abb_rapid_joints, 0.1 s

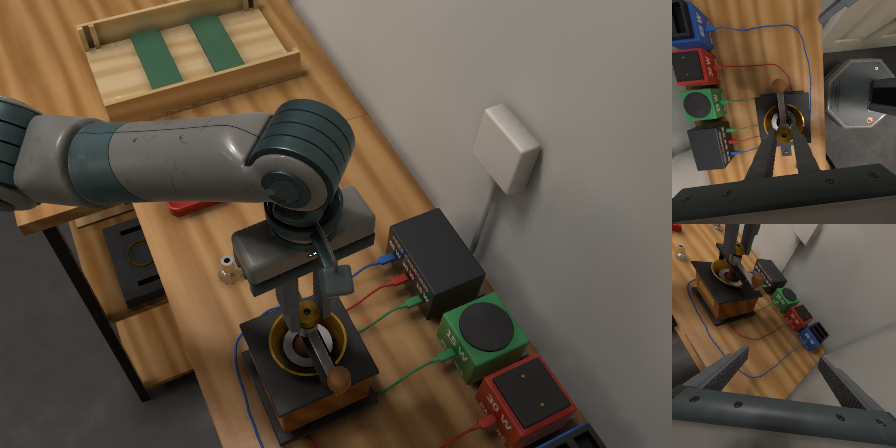R joints -4 2 10 115 30 -68 114, 579 -232 164, 71 31 -63, 65 -64 42, 128. L joints 38 0 -36 83 23 -113 137, 614 22 187, 0 0 -100, -99 -13 0, 27. Torso joints 930. Camera 503 -313 831, 23 55 -80, 93 -36 2
T_ROB_R: MoveAbsJ [-4.1,1.7,10.3,115.3,29.5,-68.0,114.5], vmax, fine, tool0;
T_ROB_R: g_MoveTo 128.0;
T_ROB_L: MoveAbsJ [37.9,-0.4,-36.2,82.6,22.7,-113.0,136.8], vmax, fine, tool0;
T_ROB_L: g_MoveTo 26.8;
Set_torso [930.1];

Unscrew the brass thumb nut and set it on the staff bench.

T_ROB_R: MoveAbsJ [-4.0,1.7,10.3,115.3,29.5,-68.0,114.5], vmax, fine, tool0;
T_ROB_L: MoveAbsJ [35.0,-5.0,-28.8,82.6,13.5,-115.3,159.8], vmax, fine, tool0;
T_ROB_L: g_MoveTo 0.4;
